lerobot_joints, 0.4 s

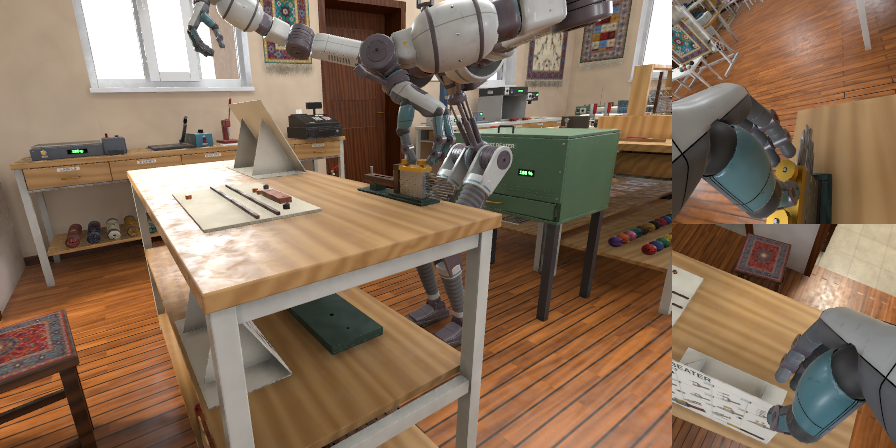R joints 132 35 -68 41 -93 110 -169, 853 -383 1299, -51 19 -84, 86 11 -50, 30, tips 21 33 153, 30 83 154, 6 83 154. L joints 128 74 -112 108 74 -112 157, 573 570 929, 2 2 -100, 58 -82 -1, 27, tips 21 -34 153, 34 -82 155, 9 -82 154. Torso joints 428. Camera 1109 1272 1034, -39 -88 -29, -91 42 -4
{"right_j1.pos": 131.8, "right_j2.pos": 34.7, "right_j3.pos": -68.2, "right_j4.pos": 41.1, "right_j5.pos": -92.8, "right_j6.pos": 110.2, "right_j7.pos": -168.8, "right_grip.pos": 25, "right_thumb_x.pos": 21.4, "right_thumb_y.pos": 32.9, "right_thumb_z.pos": 153.0, "right_index_x.pos": 30.1, "right_index_y.pos": 82.7, "right_index_z.pos": 154.3, "right_middle_x.pos": 6.3, "right_middle_y.pos": 83.2, "right_middle_z.pos": 154.4, "left_j1.pos": 128.4, "left_j2.pos": 74.1, "left_j3.pos": -112.1, "left_j4.pos": 107.6, "left_j5.pos": 73.7, "left_j6.pos": -111.8, "left_j7.pos": 157.4, "left_grip.pos": 23, "left_thumb_x.pos": 20.8, "left_thumb_y.pos": -34.2, "left_thumb_z.pos": 152.8, "left_index_x.pos": 34.1, "left_index_y.pos": -81.8, "left_index_z.pos": 154.5, "left_middle_x.pos": 8.9, "left_middle_y.pos": -82.4, "left_middle_z.pos": 154.5, "t1.pos": 427.9}

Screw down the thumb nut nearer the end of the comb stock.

{"right_j1.pos": 131.8, "right_j2.pos": 34.7, "right_j3.pos": -68.2, "right_j4.pos": 41.2, "right_j5.pos": -92.8, "right_j6.pos": 110.2, "right_j7.pos": -168.8, "right_grip.pos": 25, "right_thumb_x.pos": 21.4, "right_thumb_y.pos": 32.7, "right_thumb_z.pos": 153.0, "right_index_x.pos": 30.0, "right_index_y.pos": 82.7, "right_index_z.pos": 154.3, "right_middle_x.pos": 6.3, "right_middle_y.pos": 83.3, "right_middle_z.pos": 154.3, "left_j1.pos": 128.3, "left_j2.pos": 74.1, "left_j3.pos": -112.1, "left_j4.pos": 107.6, "left_j5.pos": 73.7, "left_j6.pos": -111.8, "left_j7.pos": 157.4, "left_grip.pos": 20, "left_thumb_x.pos": 21.8, "left_thumb_y.pos": -37.2, "left_thumb_z.pos": 152.8, "left_index_x.pos": 33.1, "left_index_y.pos": -78.8, "left_index_z.pos": 154.5, "left_middle_x.pos": 8.9, "left_middle_y.pos": -79.4, "left_middle_z.pos": 154.5, "t1.pos": 427.9}
